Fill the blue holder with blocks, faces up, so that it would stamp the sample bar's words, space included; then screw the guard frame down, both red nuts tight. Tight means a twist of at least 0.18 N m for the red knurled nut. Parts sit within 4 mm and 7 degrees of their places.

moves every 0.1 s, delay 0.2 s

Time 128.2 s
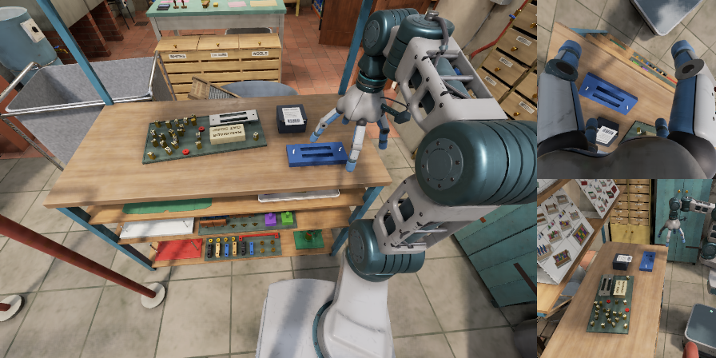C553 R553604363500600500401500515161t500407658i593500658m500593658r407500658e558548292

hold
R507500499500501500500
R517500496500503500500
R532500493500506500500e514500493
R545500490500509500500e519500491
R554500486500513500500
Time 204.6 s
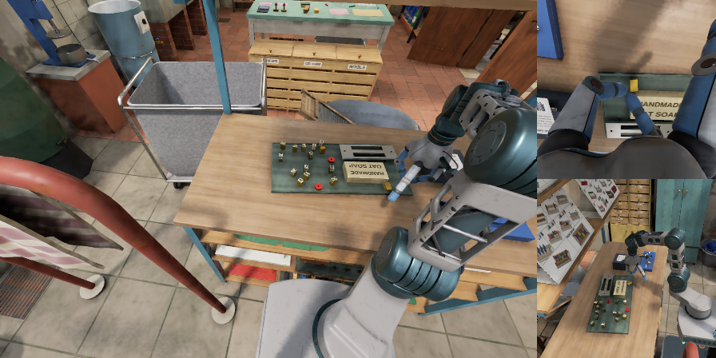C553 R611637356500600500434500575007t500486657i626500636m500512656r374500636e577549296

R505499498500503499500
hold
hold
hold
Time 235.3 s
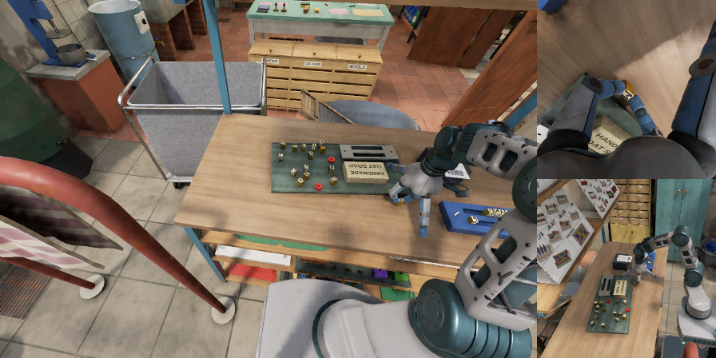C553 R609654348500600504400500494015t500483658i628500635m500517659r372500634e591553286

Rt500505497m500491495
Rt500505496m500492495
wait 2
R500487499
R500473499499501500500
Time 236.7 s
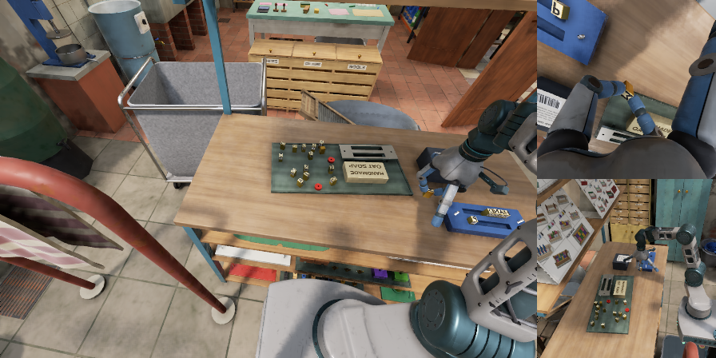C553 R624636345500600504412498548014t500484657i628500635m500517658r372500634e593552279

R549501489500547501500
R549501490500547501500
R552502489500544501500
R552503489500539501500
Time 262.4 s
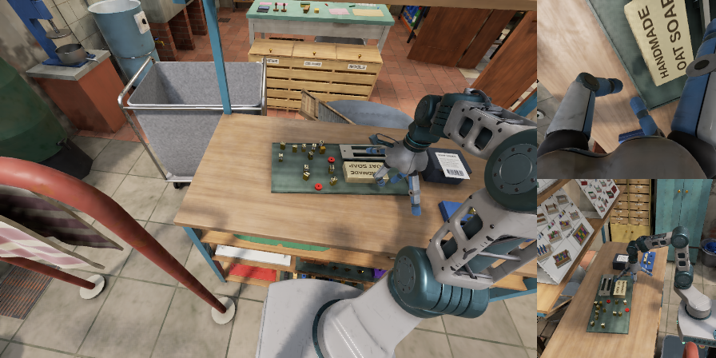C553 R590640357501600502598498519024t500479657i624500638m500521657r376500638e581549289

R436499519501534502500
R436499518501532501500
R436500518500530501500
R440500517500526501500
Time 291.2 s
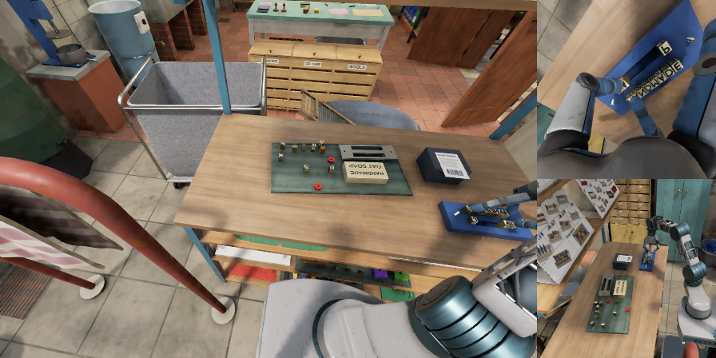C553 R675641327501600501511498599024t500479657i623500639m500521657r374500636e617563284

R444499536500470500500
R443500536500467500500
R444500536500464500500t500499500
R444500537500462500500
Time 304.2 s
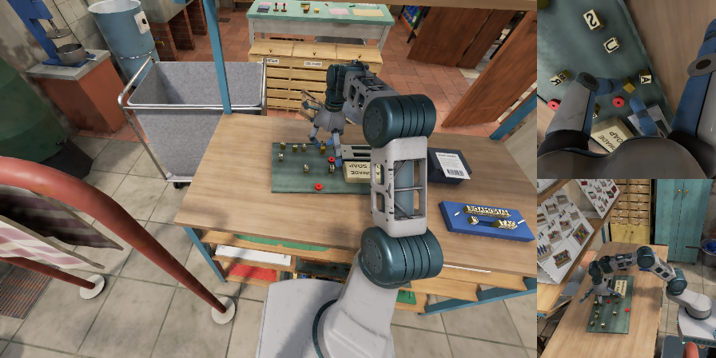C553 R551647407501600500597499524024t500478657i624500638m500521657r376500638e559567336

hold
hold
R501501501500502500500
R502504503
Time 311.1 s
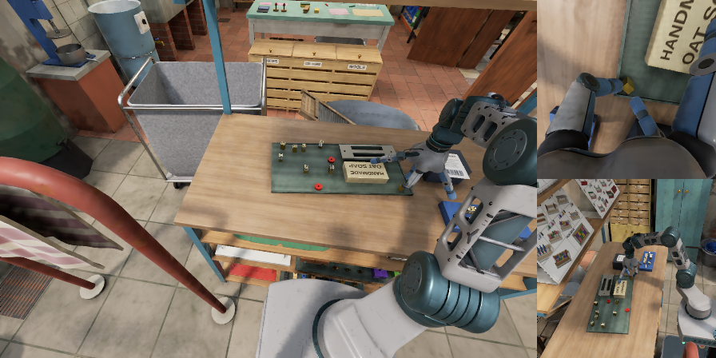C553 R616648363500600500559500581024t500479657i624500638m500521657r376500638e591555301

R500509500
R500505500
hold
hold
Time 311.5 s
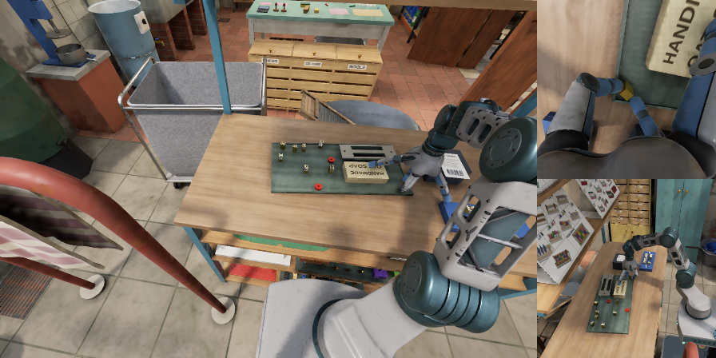C553 R616653363500600500559500581024t500479657i624500638m500521657r376500638e592556303

hold
Rt500505500i502500498m500495500r498500498
hold
hold
Rm500497500
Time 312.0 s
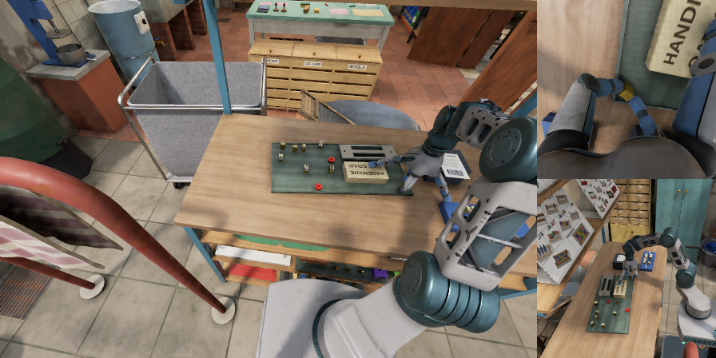C553 R616653363500600500559500581019t500481657i625500637m500519657r375500637e592556303

Rt500503500m500495500
Rt500504500m500494500
Rt500505499m500492498
Rt500505498m500492497
Rt500505497m500491495
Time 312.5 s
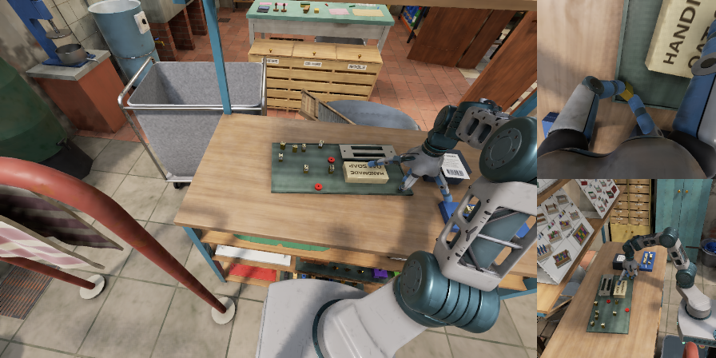C553 R616653363500600500559500581014t500484659i626500636m500517659r374500636e592556303

Rt500505496m500493496
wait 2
R500489500
R501477500
R502466498501499500500
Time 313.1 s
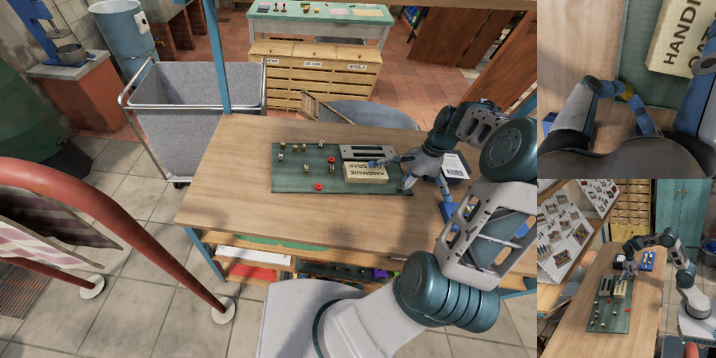C553 R616653363500600500559500581014t500484657i626500636m500517658r374500636e592556303

R505464496500498500500
R515472490500496500500
R526485483500493500500
R539494473500490500500
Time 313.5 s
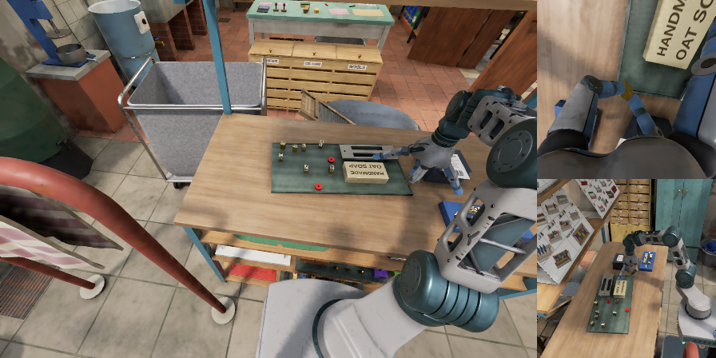C553 R617640362500600500558499581014t500484657i626500636m500517658r374500636e590554298

R548499467500487500500e521503482
R552501464499486500500e524505482
R552501463499485500500
R551501464500485500500
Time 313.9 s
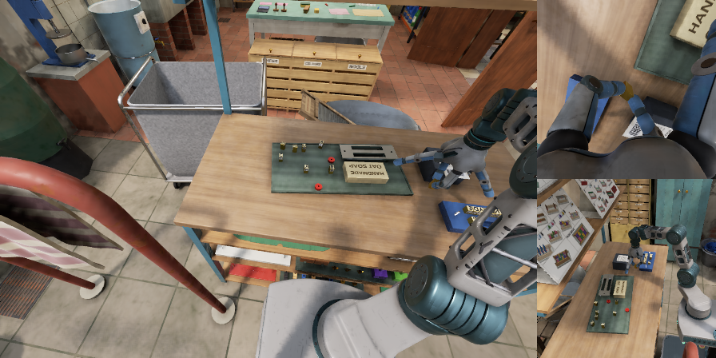C553 R632636352500600501546499589014t500484657i626500636m500517658r374500636e596554291

R551501465500486500500
R548501467500488499500
R542504471500491499500
R531512479500495499500
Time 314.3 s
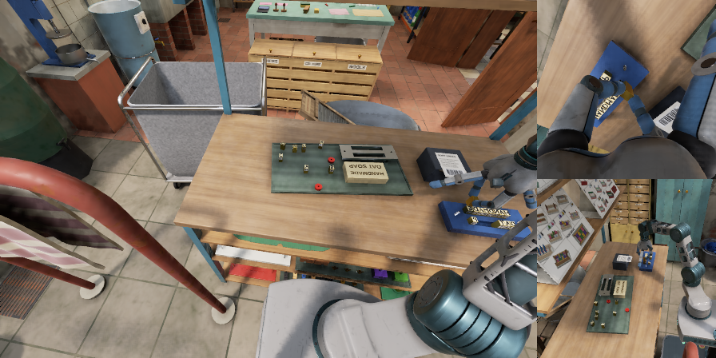C553 R654637336499600500525500597014t500484657i626500636m500517658r374500636e606556285

R521520487500498500500
R511521494
R504518498500500499500
R500510500
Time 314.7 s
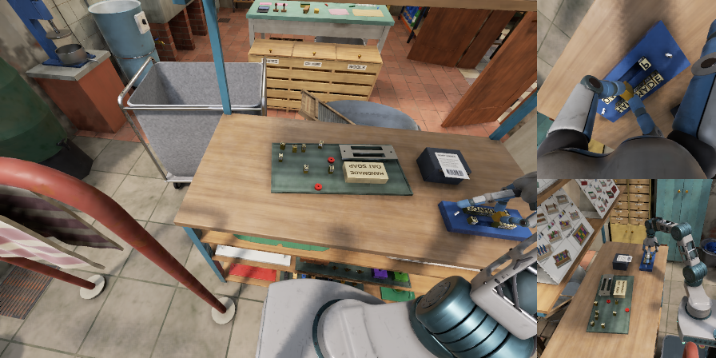C553 R669642327499600500516500599014t500484657i626500636m500517658r374500636e614560283

hold
hold
hold
R501500500
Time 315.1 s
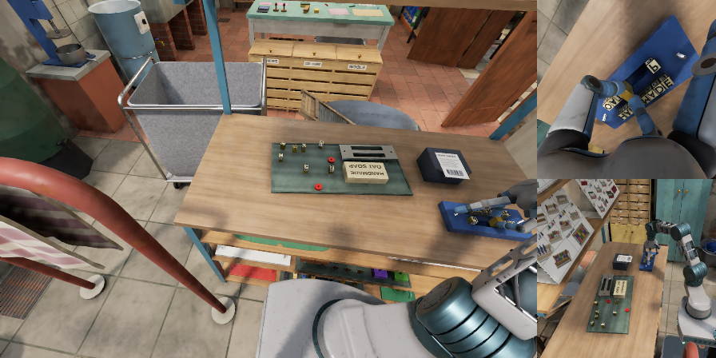C553 R670647326500600500516500599014t500484657i626500636m500517658r374500636e615561283

hold
R501501500
R501503500
R501504500
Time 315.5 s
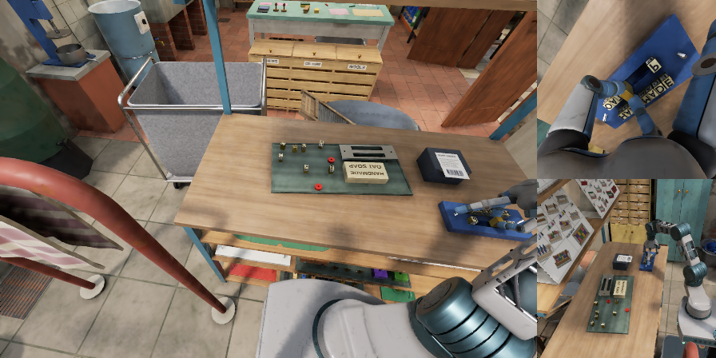C553 R670647326500600500516500599014t500484657i626500636m500517658r374500636e615561283

R501505500
R501505500
R501505500
R500504499
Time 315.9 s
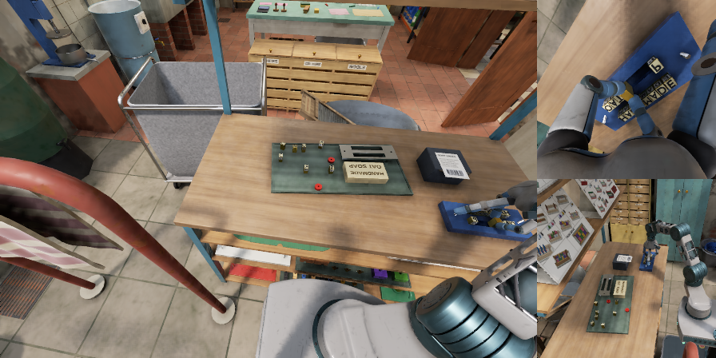C553 R671649326500600500516500599014t500484657i626500636m500517659r374500636e616562284

hold
hold
hold
R500500500t500500501m500499499
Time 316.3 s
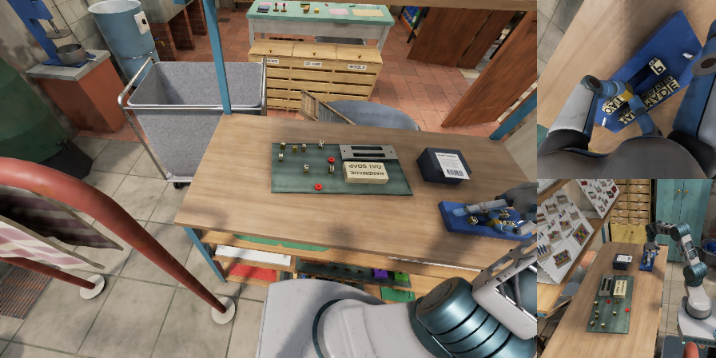C553 R671650326500600500516500599014t500484657i626500636m500517658r374500636e616562284

Rt500500501m500499500
Rt500499500m500502500
Rt500497499m500504500
Rt500495499m500507500
Rt500494499i499500501m500507499r501500501
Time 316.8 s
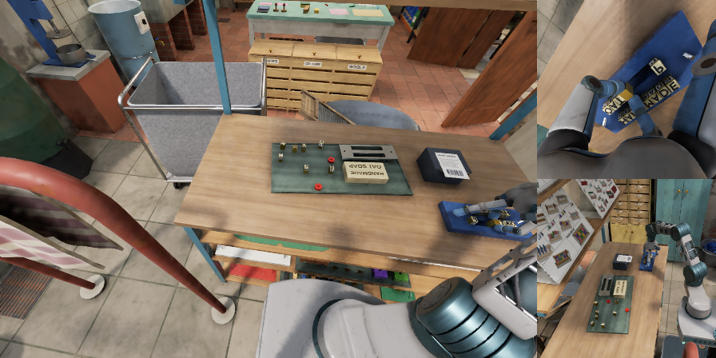C553 R671650326500600500516500599016t500483658i626500636m500517659r374500636e616562284

Rt500498500
Ri498500502m500506500r502500502
R500498501
R500493501m500505502
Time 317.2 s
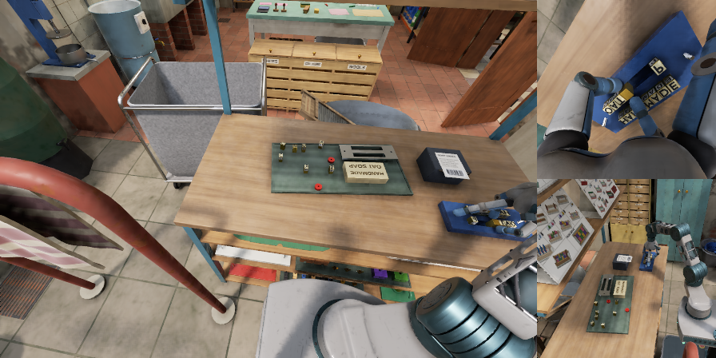C553 R671650326500600500516500599025t500477657i626500636m500521656r374500636e616562284

R500486501m500505502
R500480500
R493478503m500498500
R478481513500497500500
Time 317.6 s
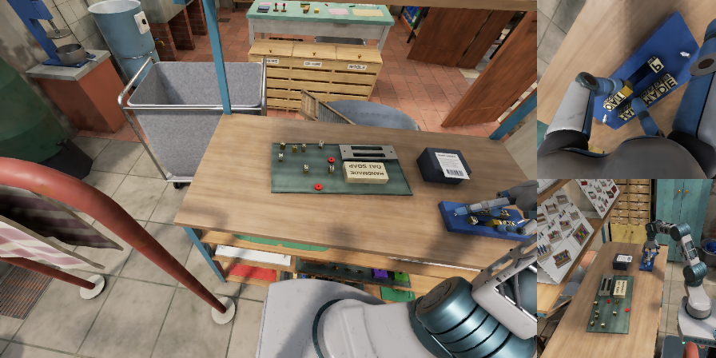C553 R671647326500600500516500599028t500478657i624500638m500525657r376500638e616561283

R461486523499493500500m500497500
R450492529499491500500m500498500e476491504
R446497531500490500500
R445499531500488501500
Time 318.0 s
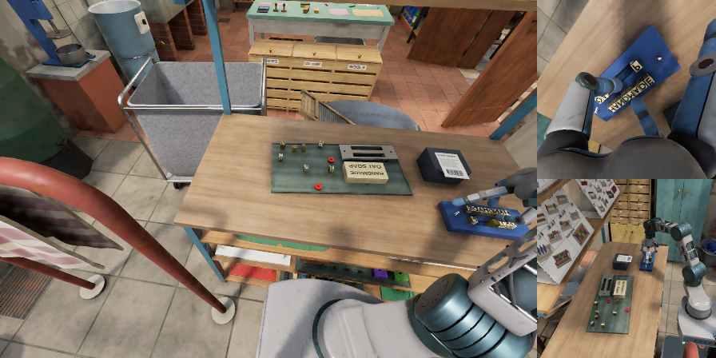C553 R662639331500600500511500599027t500478657i624500638m500524657r376500638e609558284

R443500533500486501500
R443501533500485501500
R444501532500484501500
R445500532500484501500
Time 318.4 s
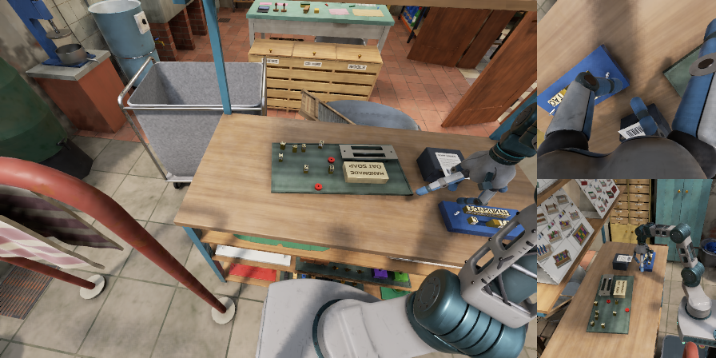C553 R638638345501600500493500600026t500478657i624500638m500522657r376500638e599554287

R445500532500483500500
R444500532500483500500
R444501532500483500500
R444501532500482501500
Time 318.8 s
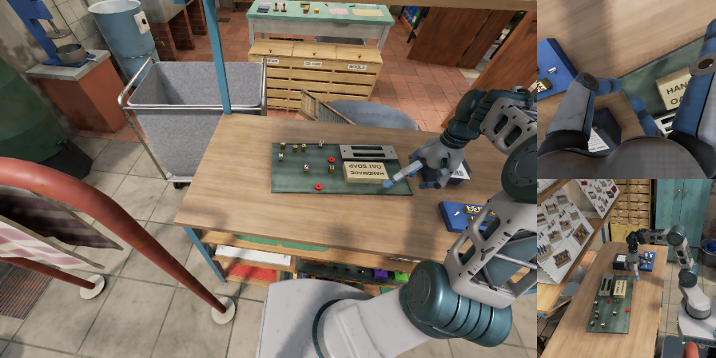C553 R614639359500600500470500595026t500478657i624500638m500522657r376500638e591553293

R444500532500482501500e483507524
R444500533500482500500
R445501532500483500500
R444501532501483500500
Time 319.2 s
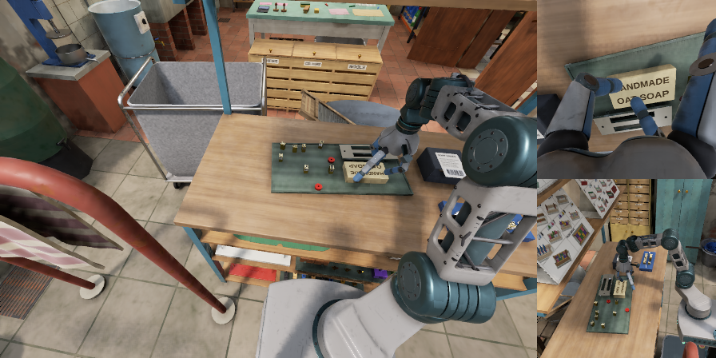C553 R590639372500600500446500584026t500478657i624500638m500522657r376500638e583555303

R444500532501484500500
R444500532500484501500
R444501533500485501500
R445501533501486500500
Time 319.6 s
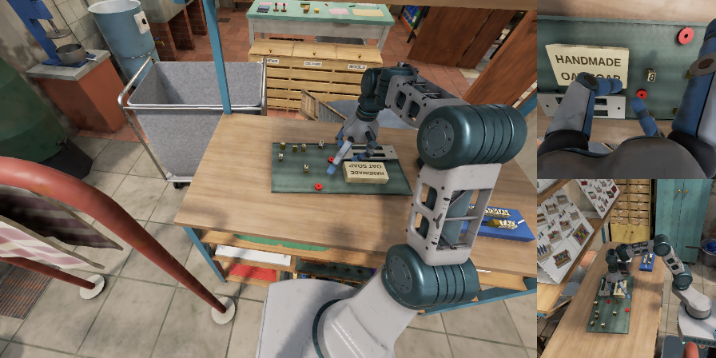C553 R566639386501600500427500568026t500478657i624500638m500522657r376500638e572558316

R445501532501487500500
R447501530501489500500
R453504527501491500500
R464510521501493500500
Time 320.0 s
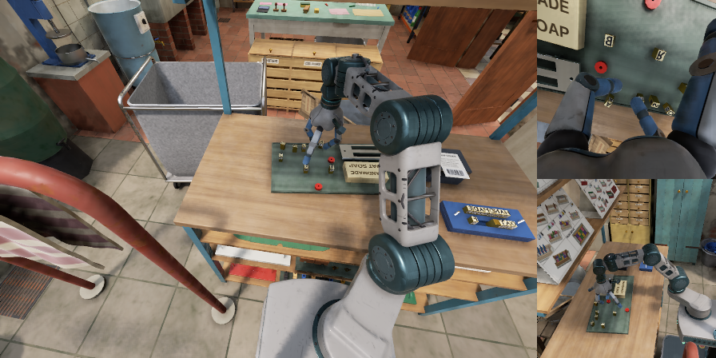C553 R542639400500600500414500551026t500478657i624500638m500522657r376500638e558565331

R476516514501495500500e484517516
R489517507501497500500
R498514502
hold
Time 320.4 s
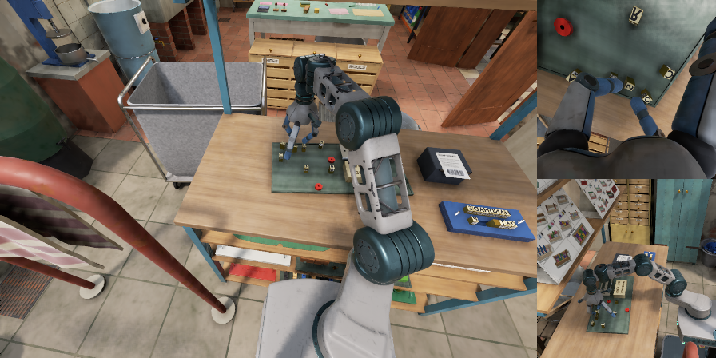C553 R526643409500600500409501541026t500478657i624500638m500522657r376500638e547572341

R500502499
hold
hold
R498501499500499500500
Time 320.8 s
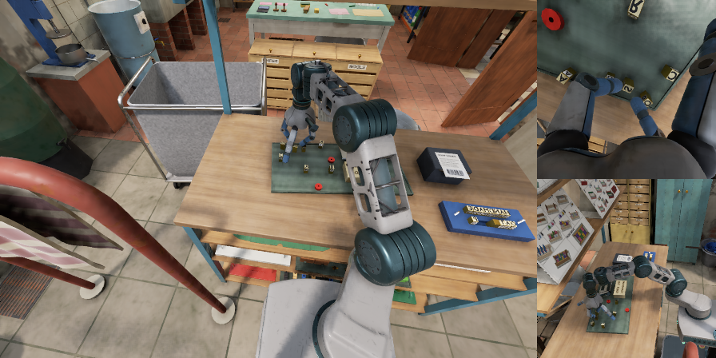C553 R525647410500600500408500540026t500478657i624500638m500522657r376500638e547574341

R497504498
R497508499
R499512500
R500511500
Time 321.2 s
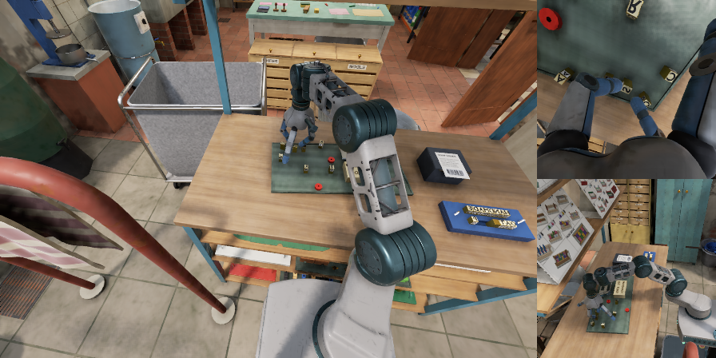C553 R525648410500600500408500539026t500478657i624500638m500522657r376500638e546574341

R501508500
hold
hold
R500500500
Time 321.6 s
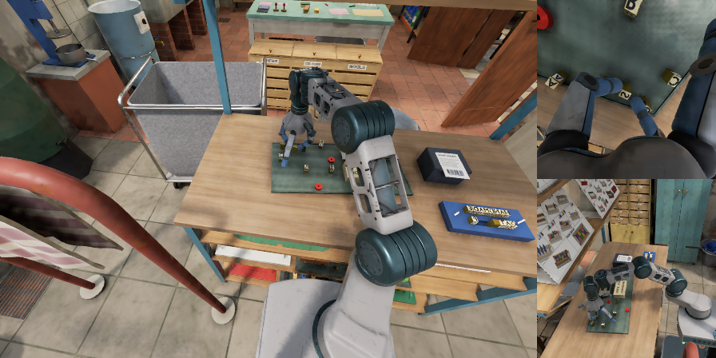C553 R524652410500600500408500539026t500478657i624500638m500522657r376500638e546575342

hold
Rt500506500i502500498m500493500r498500498
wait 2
Rt500503500i501500499
Rt500504500m500495499
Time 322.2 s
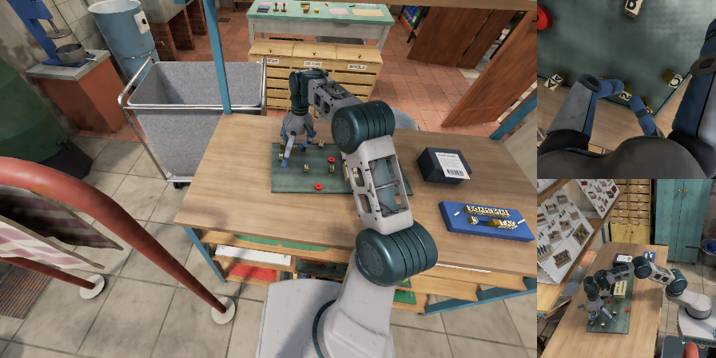C553 R524652410500600500408500539017t500482657i625500637m500518658r375500637e546575342

Rt500505499m500494498
Rt500506498m500492497
Rt500506497m500491496
Rm500489495
Rt500506496m500488494
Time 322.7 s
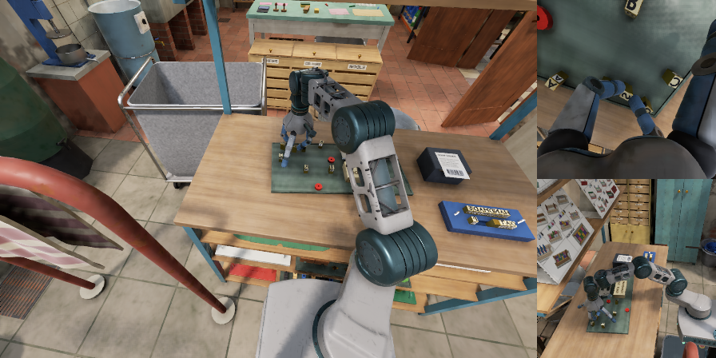C553 R524652410500600500408500539015t500484658i626500636m500518659r374500636e546575342

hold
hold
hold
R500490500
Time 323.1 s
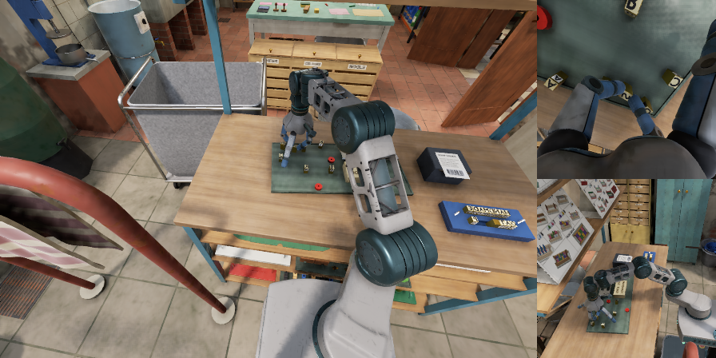C553 R524652410500600500408500539014t500484657i626500636m500517658r374500636e546575342

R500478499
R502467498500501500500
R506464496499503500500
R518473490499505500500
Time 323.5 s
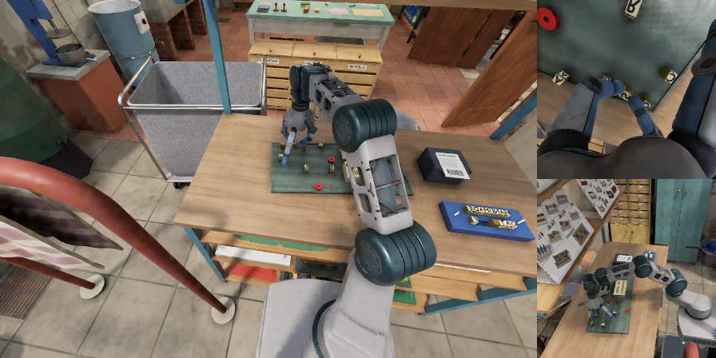C553 R525646409500600500408500539014t500484657i626500636m500517658r374500636e546573341

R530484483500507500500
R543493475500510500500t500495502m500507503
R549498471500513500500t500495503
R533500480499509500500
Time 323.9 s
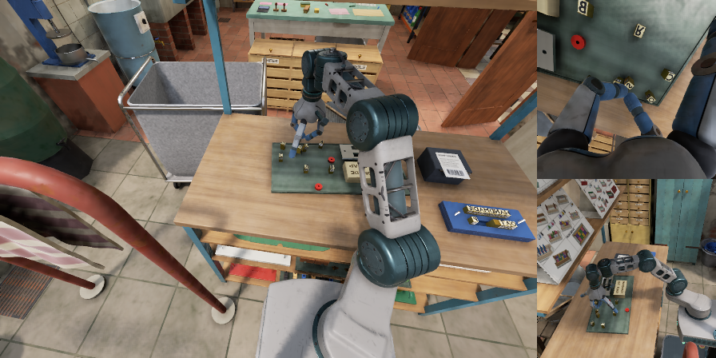C553 R534636404500600501412500547000t500489655i626500636m500507653r374500636e551567336

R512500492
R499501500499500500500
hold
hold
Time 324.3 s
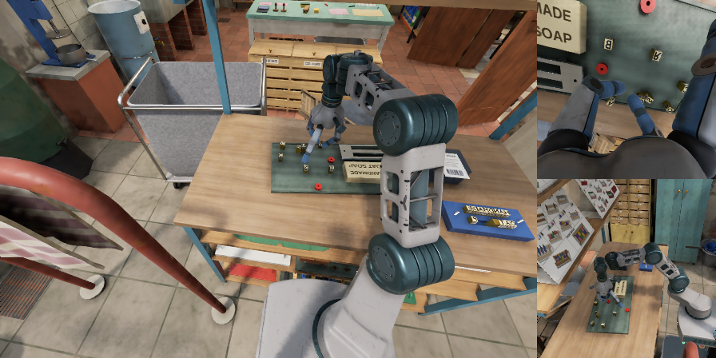C553 R545636397500600500417500556012t500484658i626500636m500515657r374500636e560562327

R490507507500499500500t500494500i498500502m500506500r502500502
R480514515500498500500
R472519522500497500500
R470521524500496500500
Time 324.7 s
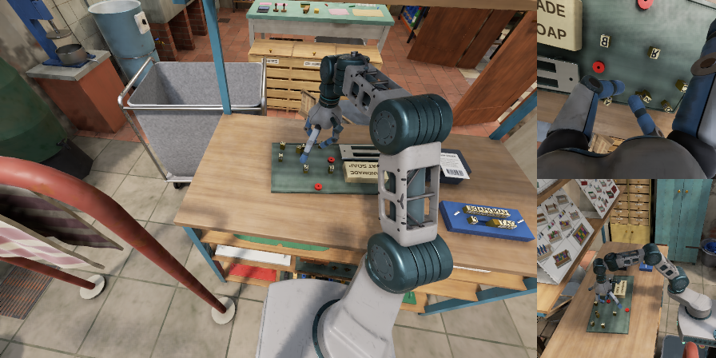C553 R542638399500600500416500555018t500481658i625500637m500518657r375500637e559563329

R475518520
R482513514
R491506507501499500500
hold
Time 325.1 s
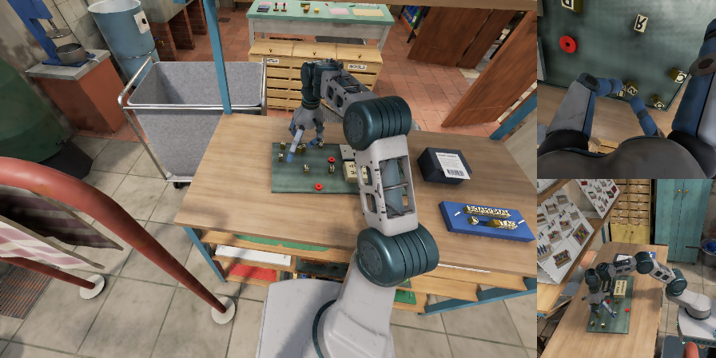C553 R531646408500600499414501552024t500478658i624500638m500521657r376500638e551570339

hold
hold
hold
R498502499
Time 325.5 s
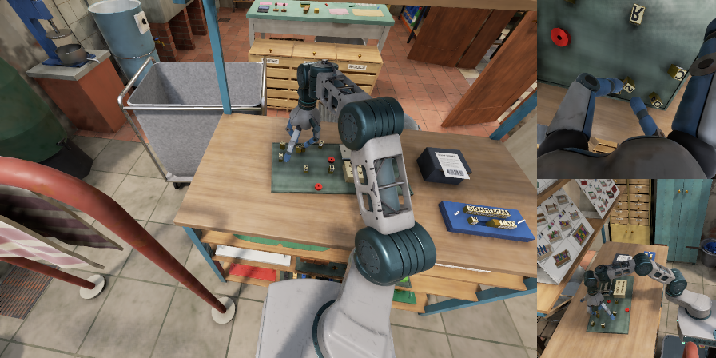C553 R530647409500600500414500551024t500478658i624500638m500521657r376500638e549572341

R496504498
R497509498
R499513499
R500512500
R500508500
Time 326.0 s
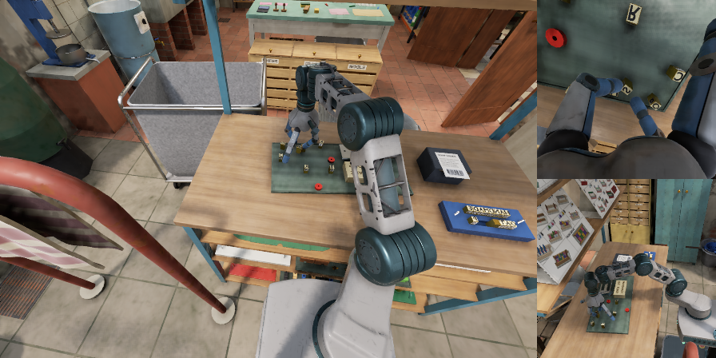C553 R529649409500600500414500551024t500478658i624500638m500521657r376500638e548572340

hold
hold
hold
Rt500506500i502500498m500494500r498500498
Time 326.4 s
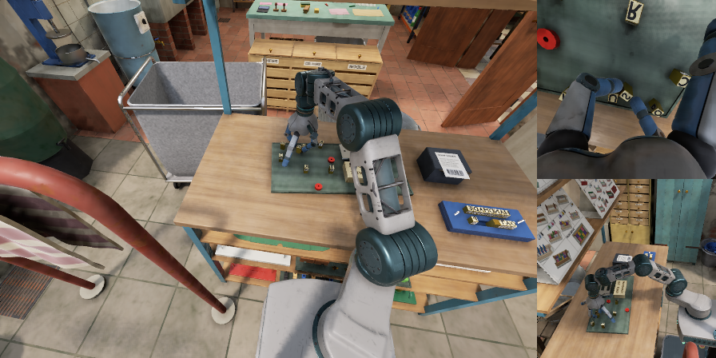C553 R529653409500600500414500551024t500478658i624500638m500521657r376500638e548573341

hold
hold
Rm500497500
R500501500t500503499m500495499
Rm500493498
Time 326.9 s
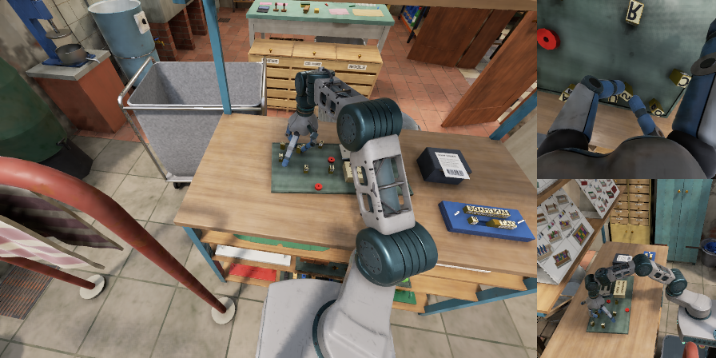C553 R529653409500600500414500551016t500483658i626500636m500518658r374500636e548573341

Rt500504498m500492497
Rm500492497
Rt500505497m500491496
Rm500491495
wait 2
R500488500
R501476500500501500500
R503465498500502500500
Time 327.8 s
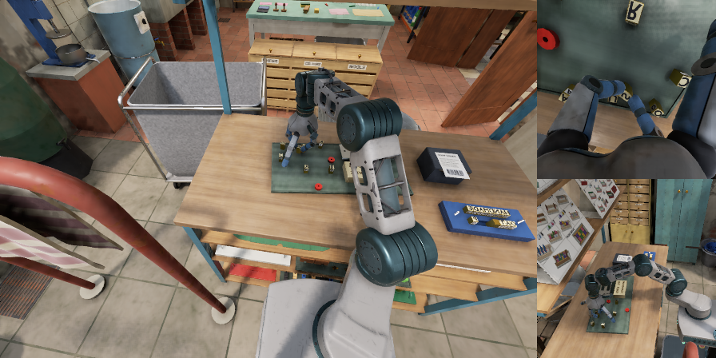C553 R529653409500600500414500551014t500484657i626500636m500516658r374500636e548573341

R507462495500503500500
R520472488500505500500
R534486480500507500500
R547495472500510500500
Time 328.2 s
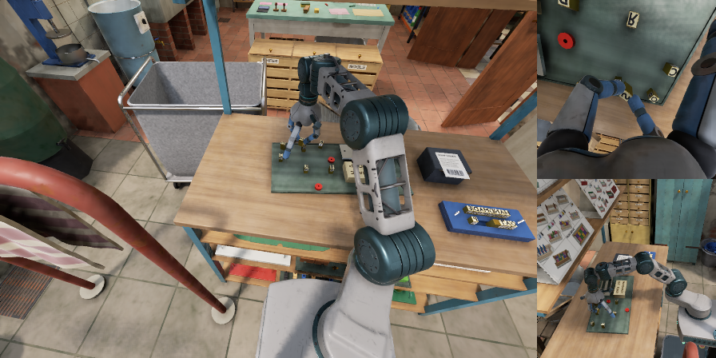C553 R530640408500600500415500553014t500484657i626500636m500516658r374500636e549569338

R554498467500512500500e537484466
R557499465499514500500
R559500465499515500500
R557501465499516500500
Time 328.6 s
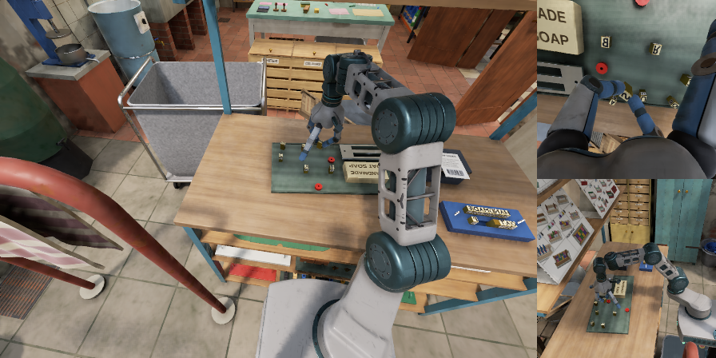C553 R548636397500600501424500565014t500484657i626500636m500516658r374500636e562561326

R557500465499517500500
R558500465500517500500
R558500465500518500500
R558500465499518500500
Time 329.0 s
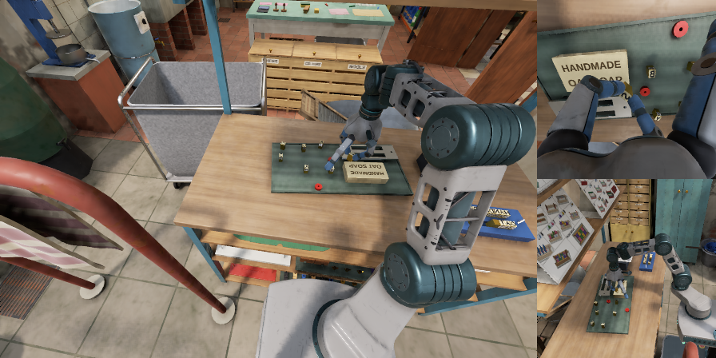C553 R573637382500600501441500581014t500484657i626500636m500516658r374500636e575555311

R558500465499519500500
R558500466499519500500
R557500466500518500500
R557501465500518500500
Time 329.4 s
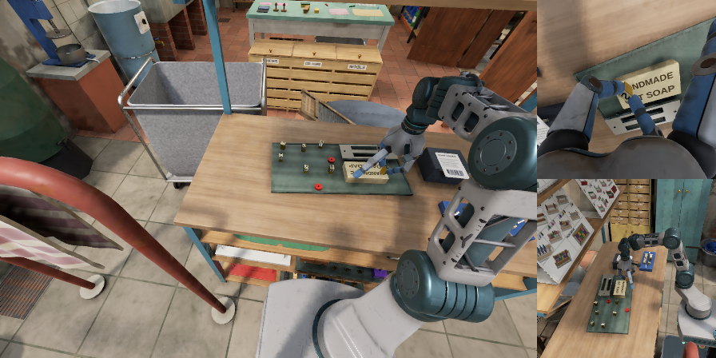C553 R598637366500600501465499594014t500484657i626500636m500516658r374500636e584552298

R557500465499517500500
R557500465499516500500e521503484
R558500466500515499500e522505485
R558500465500515499500
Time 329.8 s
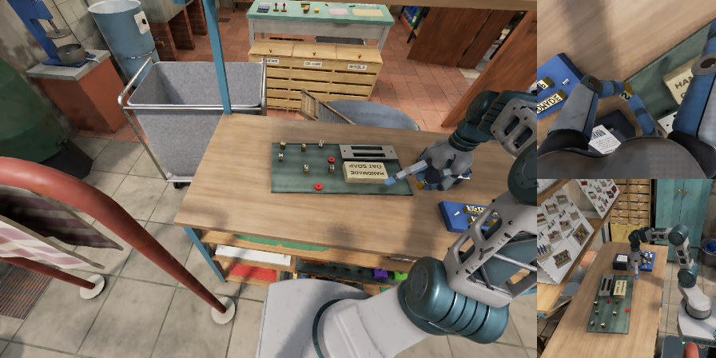C553 R623637352499600500491500600014t500484657i626500636m500516658r374500636e592552289

R556500466500513499500
R553501468500511500500
R549503470500509500500
R538511478500506499500
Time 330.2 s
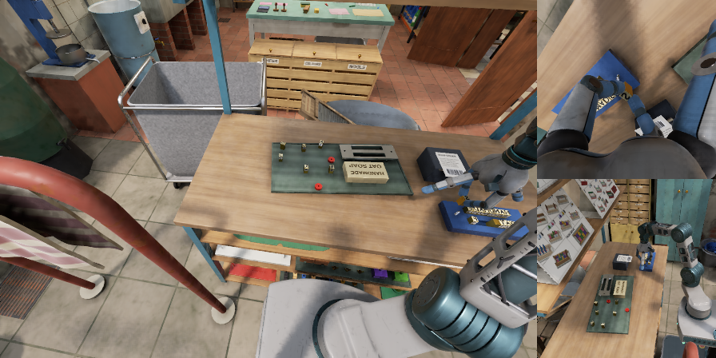C553 R648637337500600500513500599014t500484657i626500636m500516658r374500636e602554284

R524520487500503499500
R512521494
R505518498
R501510500
